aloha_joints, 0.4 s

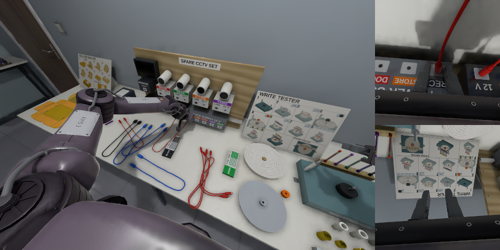R joints 43 96 -36 119 -43 -4 101, 554 -361 315, 76 20 -62, -26 97 0, 26. L joints 84 44 -110 75 -31 -18 117, 702 278 71, 63 0 -77, 0 100 0, 25. Torso joints 746. Base. Head 24 46. Camera 129 32 658, 63 28 -72, 41 -91 0
[1.461, 0.765, -1.918, 1.310, -0.538, -0.322, 2.042, 0.23, 0.748, 1.670, -0.631, 2.070, -0.749, -0.062, 1.771, 0.24, 0.746, 0.000, 0.000, 0.000, 0.417, 0.804]

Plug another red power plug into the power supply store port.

[1.490, 0.871, -1.875, 1.518, -0.638, -0.481, 2.166, 0.23, 0.749, 1.671, -0.632, 2.071, -0.748, -0.061, 1.772, 0.24, 0.746, 0.000, 0.000, 0.001, 0.417, 0.804]
